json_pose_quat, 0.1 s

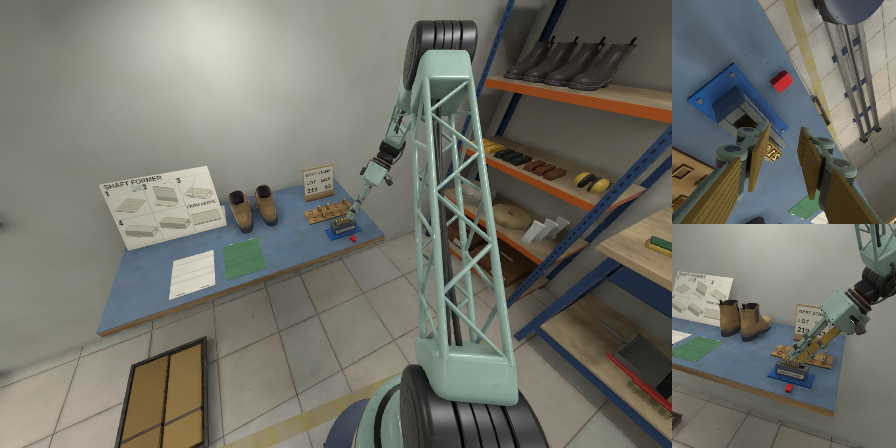R 762 -230 960, -13 59 -80, -69 53 50, 36. Camera 57 175 1600, 69 -31 -66, -42 -91 0
{"arm": {"position": [0.762, -0.230, 0.960], "rotation": [0.059, -0.372, 0.873, 0.310], "gripper": 0.036}}

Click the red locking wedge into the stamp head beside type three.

{"arm": {"position": [0.755, -0.226, 0.958], "rotation": [-0.025, -0.289, 0.931, 0.222]}}
